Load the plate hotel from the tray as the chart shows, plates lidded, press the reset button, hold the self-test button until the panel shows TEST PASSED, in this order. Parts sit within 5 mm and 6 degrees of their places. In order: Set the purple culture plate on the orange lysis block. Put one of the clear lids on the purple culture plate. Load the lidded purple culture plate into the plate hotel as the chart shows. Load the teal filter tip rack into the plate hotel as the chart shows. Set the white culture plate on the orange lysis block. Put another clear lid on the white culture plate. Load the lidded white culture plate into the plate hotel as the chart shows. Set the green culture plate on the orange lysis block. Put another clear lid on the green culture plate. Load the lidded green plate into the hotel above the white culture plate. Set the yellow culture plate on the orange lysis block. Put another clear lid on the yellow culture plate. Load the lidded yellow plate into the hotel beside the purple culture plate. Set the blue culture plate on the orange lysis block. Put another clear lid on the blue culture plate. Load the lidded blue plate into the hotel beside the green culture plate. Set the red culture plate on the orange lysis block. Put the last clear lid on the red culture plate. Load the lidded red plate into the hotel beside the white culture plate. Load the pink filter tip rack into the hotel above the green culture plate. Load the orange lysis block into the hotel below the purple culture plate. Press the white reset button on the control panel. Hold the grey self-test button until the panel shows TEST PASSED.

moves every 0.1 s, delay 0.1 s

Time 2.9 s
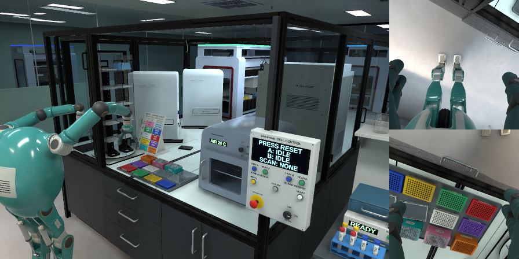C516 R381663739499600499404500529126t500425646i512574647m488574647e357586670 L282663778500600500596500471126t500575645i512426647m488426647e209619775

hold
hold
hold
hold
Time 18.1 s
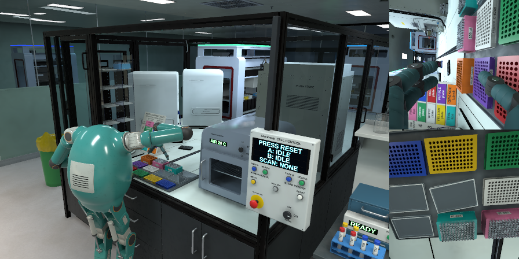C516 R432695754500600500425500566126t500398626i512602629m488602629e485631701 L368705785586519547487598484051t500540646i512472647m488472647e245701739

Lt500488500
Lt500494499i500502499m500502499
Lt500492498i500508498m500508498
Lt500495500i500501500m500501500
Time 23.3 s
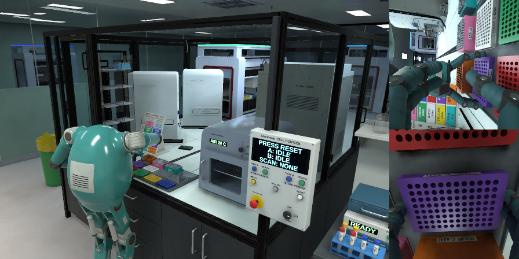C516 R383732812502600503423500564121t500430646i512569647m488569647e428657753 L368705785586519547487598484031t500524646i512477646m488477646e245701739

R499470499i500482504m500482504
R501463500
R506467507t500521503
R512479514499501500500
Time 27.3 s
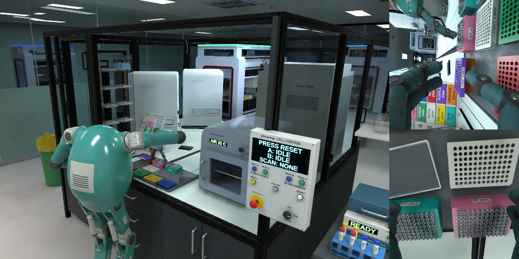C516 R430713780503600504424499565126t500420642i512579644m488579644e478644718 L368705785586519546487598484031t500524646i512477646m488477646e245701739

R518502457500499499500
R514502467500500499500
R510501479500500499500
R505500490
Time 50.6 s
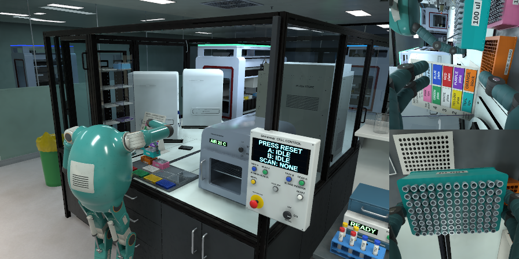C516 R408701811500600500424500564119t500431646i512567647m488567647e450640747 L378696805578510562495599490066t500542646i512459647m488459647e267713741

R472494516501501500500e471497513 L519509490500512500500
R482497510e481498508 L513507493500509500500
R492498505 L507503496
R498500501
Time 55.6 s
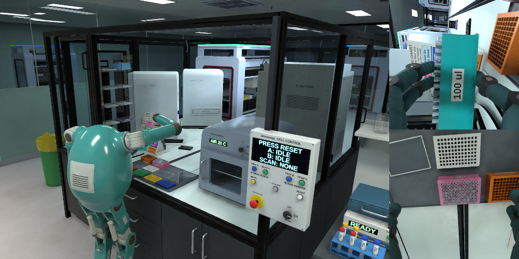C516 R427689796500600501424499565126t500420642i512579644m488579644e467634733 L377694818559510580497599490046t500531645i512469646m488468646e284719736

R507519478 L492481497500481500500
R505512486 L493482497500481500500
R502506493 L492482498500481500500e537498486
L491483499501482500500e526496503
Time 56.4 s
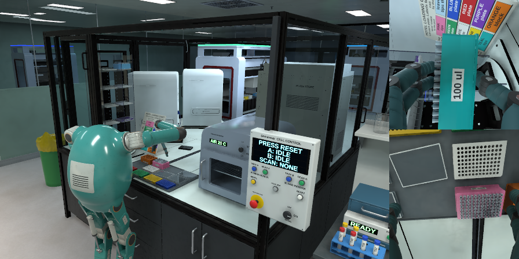C516 R431697786500600501424500565126t500420642i512579644m488579644e474638724 L367679817506510599503599490046t500531645i512469646m488468646e313719728

L487487504500482500500e517490523
L486487506500482500500e517489523
L483487509500481500500e519489518
L481488512500482500500
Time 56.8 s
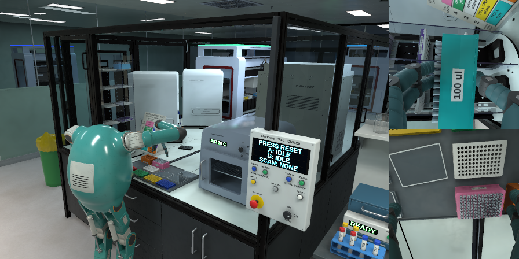C516 R431698786500600501424500565126t500420642i512579644m488579644e474638724 L361673819478510597506599491046t500531645i512469646m488468646e321714738

L476492519500485500500
L472496525500487500500
L476498522500491500500
L484499515500495500500
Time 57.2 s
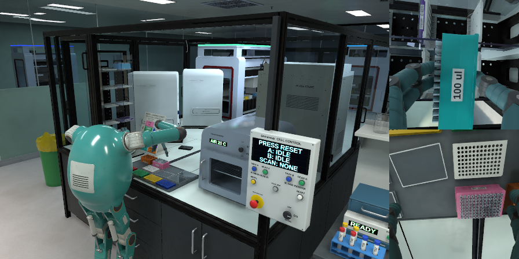C516 R431697786500600501424500565126t500420642i512579644m488579644e474638724 L350669826455511589508599492046t500531645i512469646m488468646e326710745

L492500508
hold
hold
hold
hold
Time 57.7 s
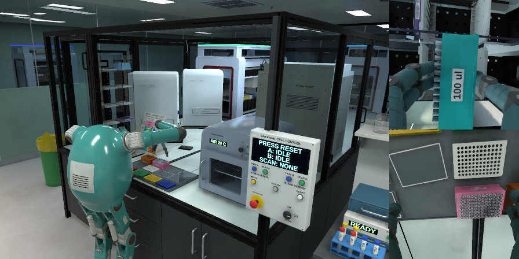C516 R431697786500600501424500565126t500420642i512579644m488579644e474638724 L345669831451511587509599493046t500531645i512469646m488468646e325710748

hold
L501500499
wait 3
R494504500 L496503504
R488510501501500499500 L490507509
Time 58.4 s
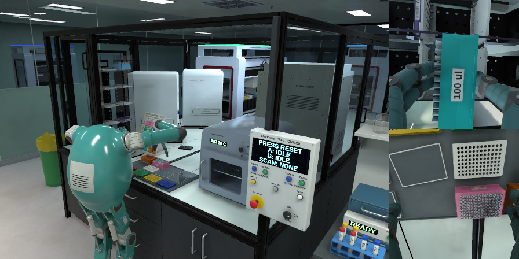C516 R431697786500600501424500565126t500420642i512579644m488579644e474638724 L346669830451511587509599493046t500531645i512469646m488468646e325710747

R479518502 L485512513
R472523503502500498500 L481515516
R469525503503500498500 L480517517e480506504
R470524502503500498500 L480516516501500500500
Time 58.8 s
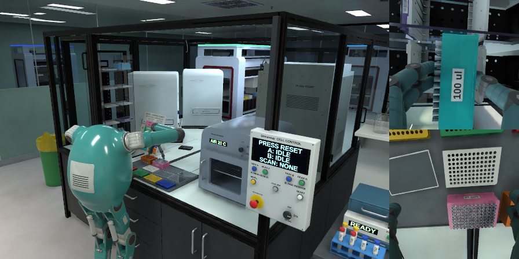C516 R422705786502600502424500565126t500420642i512579644m488579644e470642729 L340674836451511587509599492046t500531645i512469646m488468646e320712748

R477520502 L481516515
R485512502501500499500 L485513513
R493506500 L490510509
L494508505
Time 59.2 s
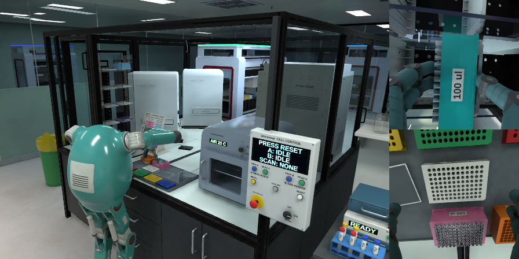C516 R412713787504600505424500565126t500420642i512579644m488579644e465648734 L332681843451510587509599493046t500531645i512469646m488468646e312714749

L497504502
hold
L500500500500499500500
hold
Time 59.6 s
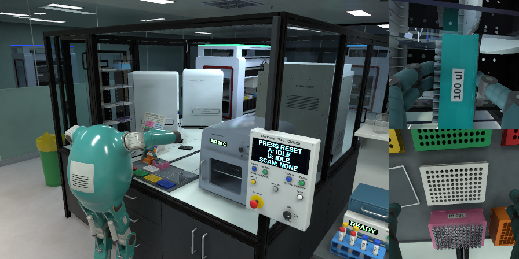C516 R411714787505600505424500565126t500420642i512579644m488579644e465648734 L330683844451510587509599493046t500531645i512469646m488468646e311714749

L501499500
hold
hold
R500508501t500505503i500497502m500495502 L500501500t500490498i500508498m500509498
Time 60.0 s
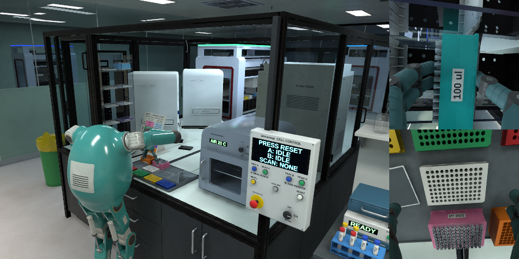C516 R411714787505600505424500565126t500420642i512579644m488579644e465648734 L330683844450510586509599493046t500531645i512469646m488468646e311714749

R499517501499499501500 Lt500501500i500501500m500501500
R498526501498499502500i500496502m500496502 L500502500t500502500i500498500m500498500
R499530502499499502500t500503501i500499500 Lt500502500i500497500m500497500
R499527501t500509503i500494502m500494502e496511500 L501501499t500502500i500496500m500496500
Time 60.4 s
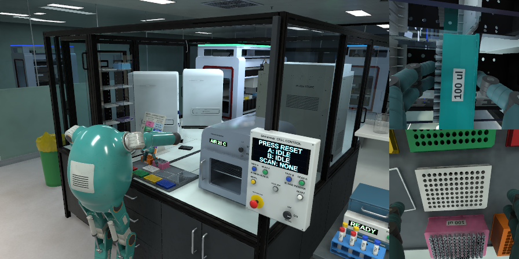C516 R411720788503600504424500565126t500424645i512576645m488575646e464652735 L330683844450510586509599493049t500534645i512468647m488467647e311714749

R500520501t500501500i500499500m500498501 L504501497t500508500i500492500m500492500
R500514501500500500500t500498499i500500501m500501500 L515503487500501500500t500508500i500492500
R500512499 L525507479i500494500
R500506500 L519516484t500503500
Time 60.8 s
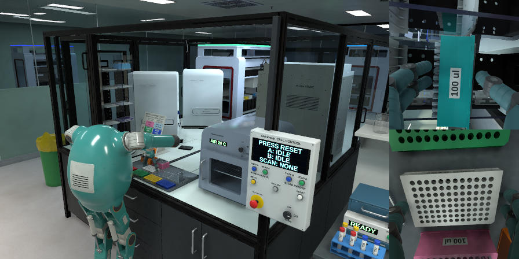C516 R411730788502600503423500564126t500427646i512574646m488573647e462656735 L333684841451510587509599493061t500540645i512461647m488460647e313714747

L508526493500500501500
L502529498e491505493
L499524501
L497514503
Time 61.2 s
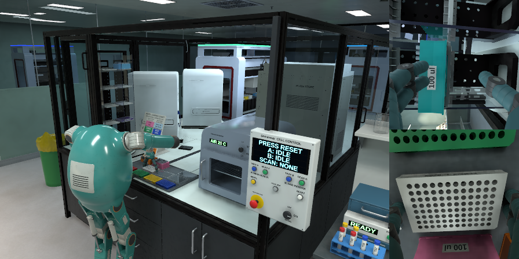C516 R411732788502600503423500564126t500425645i512575647m488575646e462657735 L338694837451510587508599493066t500542645i512459647m488458646e313716742

L495505504
L493501506
L492501507
L492500507
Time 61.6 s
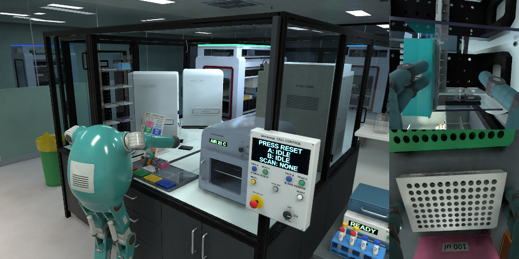C516 R411732788502600503423500564126t500425645i512575647m488575646e462657735 L336698839451510587508599493067t500542645i512459647m488458646e310716742

L492500507
L492500507
L492499507
L494499505
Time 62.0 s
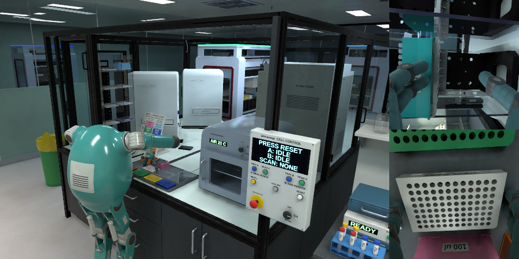C516 R411732788502600503423500564126t500425645i512575647m488575646e462657735 L333698842451510587508599493067t500542645i512459647m488458646e309716743

L496500503
hold
L500500500
L506500495
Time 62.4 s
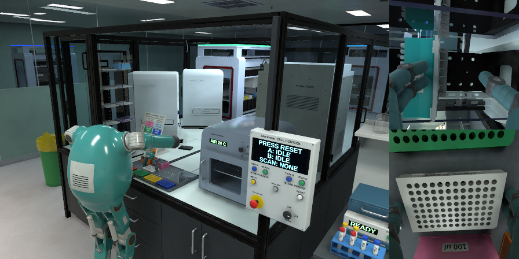C516 R411732788502600503423500564126t500425645i512575647m488575646e462657735 L331698843451510587508599493067t500542645i512459647m488458646e308716744

L511497490
L512487489
L511476489
L510471489
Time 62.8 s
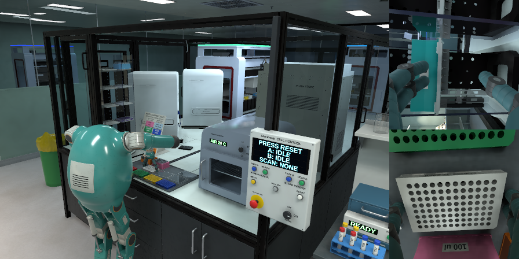C516 R411732788502600503423500564126t500425645i512575647m488575646e462657735 L335694839451510587508599493067t500542645i512459647m488458646e312716743

L509473490
L505484494
L501495498500500500500
hold
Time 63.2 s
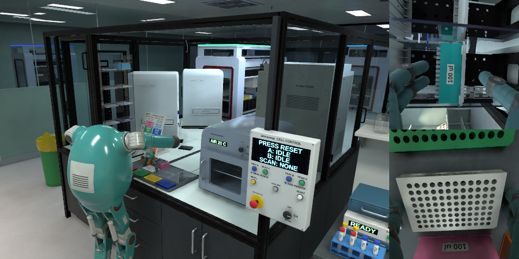C516 R411732788502600503423500564126t500425645i512575647m488575646e462657735 L338685836451510587508599493067t500542645i512459647m488458646e315715744

hold
Rt500505500i500495500m500495500
R501500501t500506500i500494500m500494500
Rt500506500
Rt500502500i500496500m500495500
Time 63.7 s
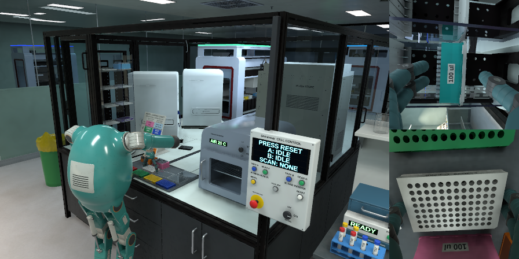C516 R411732788502600503423500564125t500429645i512570647m488571647e462657735 L338685836451510587508599493067t500542645i512459647m488458646e315715744

R500499501t500504502i500497501m500496501
R500497500t500513504i500491503m500490503
R500491500t500522505i500485504m500485504
R500484499t500523504i500483504m500483504
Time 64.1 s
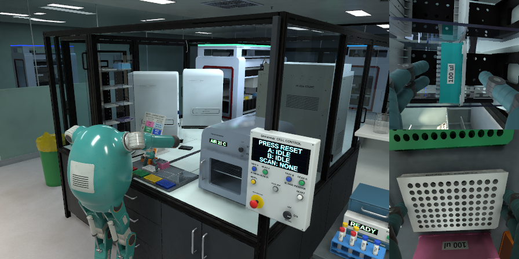C516 R411731788502600503423500564121t500430646i512569647m488569646e462657735 L338685836451510587508599493067t500542645i512459647m488458646e315715744

R500474499t500523504i500482504m500482504
R499466500
R494468506
R490476513i500483503
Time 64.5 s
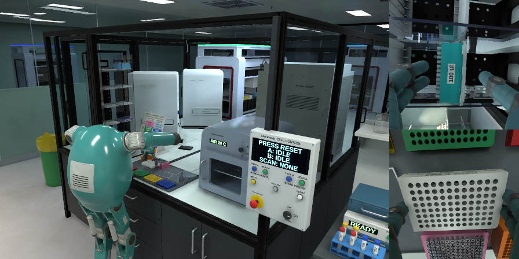C516 R411718789502600504423499564120t500431646i512568647m488568647e463651735 L338685836451510587508599493067t500542645i512459647m488458646e315715744

R483487524
R476495533
R473499538 L500500501
R472499541 Le498499503
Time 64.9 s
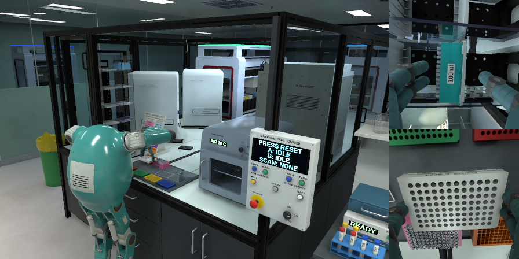C516 R402713800502600503423500564120t500431646i512568647m488568647e454649743 L338685836451510587508599493067t500542645i512459647m488458646e315715744

R474500538
R477500534
R482500526
R489500517
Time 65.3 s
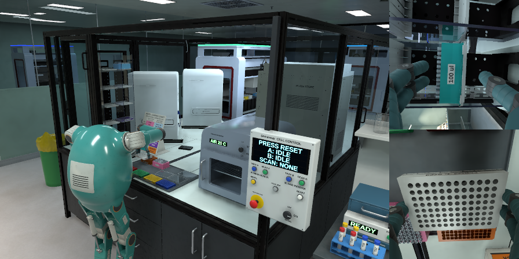C516 R390713817502600502423500564120t500431646i512568647m488568647e431648754 L338685836451510587508599493067t500542645i512459647m488458646e315714744

R495500509
hold
hold
hold
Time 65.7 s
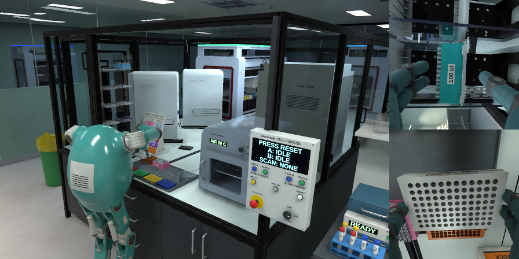C516 R389713819502600503423500564120t500431646i512568647m488568647e428648755 L338685836451510587508599493067t500542645i512459647m488458646e315714744

hold
hold
R501500500
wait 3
R505504506
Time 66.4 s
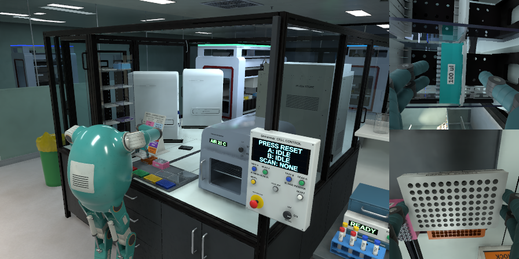C516 R389713819502600503423500564120t500431646i512568647m488568647e428648755 L338685836451510587508599493067t500542645i512459647m488458646e315714744

R510507512
R513510516
R514512517500501500500
R510513511
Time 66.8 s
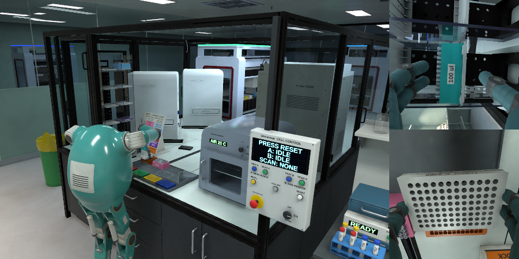C516 R393716824502600503423500564120t500431646i512568647m488568647e425649756 L338685836451510587508599493067t500542645i512459647m488458646e315714744

R504511505
R501507501
R500502500
hold
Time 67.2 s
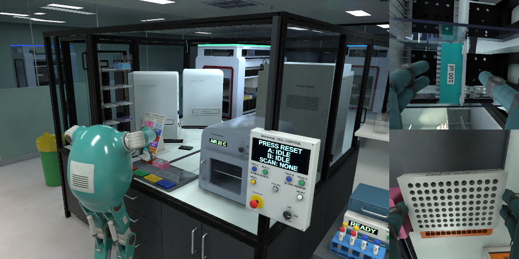C516 R395721827502600503424500565120t500431646i512568647m488568647e420651756 L338685836451510587508599493067t500542645i512459647m488458646e315714744

hold
Rt500511502i500491502m500491502
R500500500t500500501i500500501m500500501
R500499500t500499500i500502500m500502500
R500496500t500498500i500503500m500503500
R500489500t500497500i500503500m500503500
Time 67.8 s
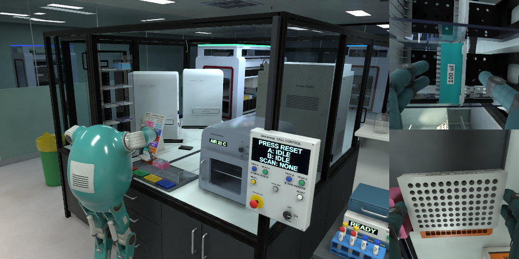C516 R395720827503600503424500565124t500429646i512570647m488570647e420651756 L338685836451510587508599493067t500542645i512459647m488458646e315714744

R501482499t500492498i500507498m500507498
R507480495t500492497i500507497m500507497e518487498
R514483488
R526490479499500501500
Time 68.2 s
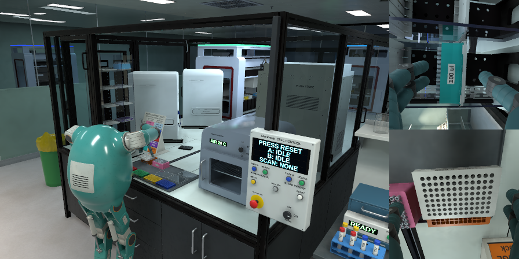C516 R397713825503600503424500565126t500421644i512577645m488577645e425648756 L338685836451510587508599493067t500542645i512459647m488458646e315714744

R535499471498500502500m500502499
R540501466
R540501463498499501500
R537501461e547498469
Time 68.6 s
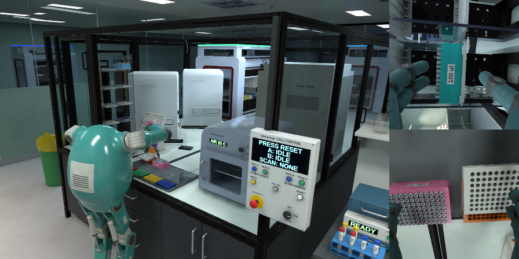C516 R413712812501600502424499565126t500420643i512579644m488579644e447647748 L338685836452510587508599493067t500542645i512459647m488458646e315714744

R535502459e544496466
R534502457e541497462
R531501457500500500500e536496460
R531501455
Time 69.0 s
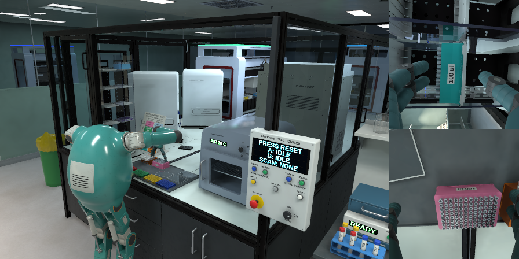C516 R429712794500600501423499564126t500420643i512579644m488579644e467646733 L338685836452510587508599493067t500542645i512459647m488458646e315715744

R531501456
R532502456500500500500
R532502457500500499500
R532501456
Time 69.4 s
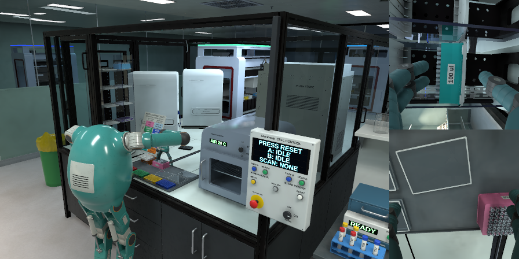C516 R445713772501600502423499564126t500420643i512579644m488579644e483643707 L338685836452510587508599493067t500542645i512459647m488458646e315714744

R531501456
R531502456500500500500
R531502457
R530501458500500499500
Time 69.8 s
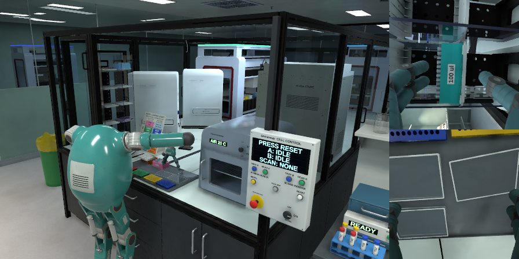C516 R457713755501600503423499564126t500420643i512579644m488579644e488638690 L338685836452510587508599493067t500542645i512459647m488458646e315714744

R528501461
R521501471
R514500482
R507500491
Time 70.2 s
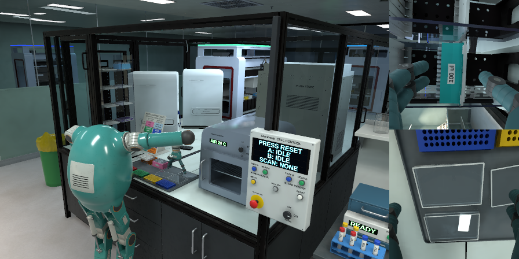C516 R468714740502600503423500564126t500420643i512579644m488579644e489630672 L338685836452510587508599493067t500542645i512459647m488458646e315714744

hold
hold
hold
R493502506501499500500t500504502
R486504512501498501500t500509504i500496502m500496502e502506513
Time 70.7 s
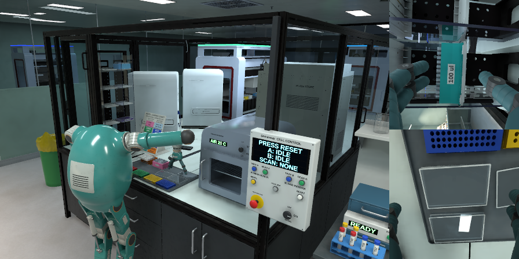C516 R469714738502600503423500564126t500420643i512579644m488579644e488628670 L338685836451510587508599493067t500542645i512459647m488458646e315714744

R477505519501498502500t500504502i500497502m500497502e502511522
R470506525502498502500t500504502i500497501m500497501
R468508527502497502500t500511504i500492503m500492503
R466509528501497503500t500501500i500498501m500498501
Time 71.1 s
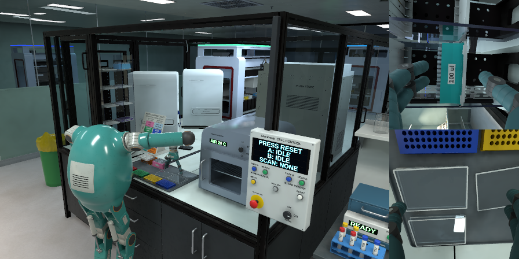C516 R459716746500600505421497562126t500425645i512576645m488576645e489633678 L338684836451510587508599493067t500542645i512459647m488458646e315714744

R466508529502497503500t500496498i500501500m500501500
R466507528502497502500
R467508528502497502500
R466508528502497503500
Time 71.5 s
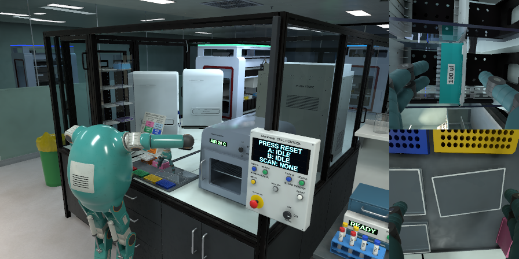C516 R444720758496600507419493558126t500425645i512574646m488575646e487643694 L338685836451510587508599493067t500542645i512459647m488458646e315714744

R467508527502498503500e488514533
R468508526502498502500
R472508523502497502500
R479508517502498502500
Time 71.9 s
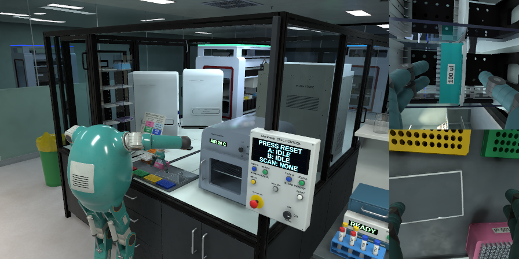C516 R427724772491599509417488554126t500424645i512575646m488575646e480652712 L338685836451510587508599493067t500542645i512459647m488458646e315714744

R489509509
R497511503
R498508501
R497503502
